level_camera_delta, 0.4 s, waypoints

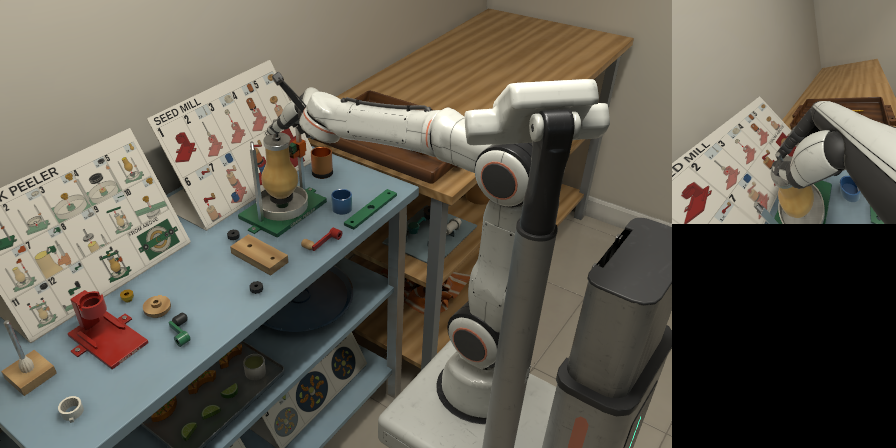R -162 739 1398, -67 62 41, 48 -6 88, 0, tips 22 51 177, 23 76 179, 9 64 89, -14 61 80, -31 59 72. Base. Camera 985, -2 59 80, 100 4 0

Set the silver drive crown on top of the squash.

R500502500t502509497i501490497m500500500r500500500l501500500
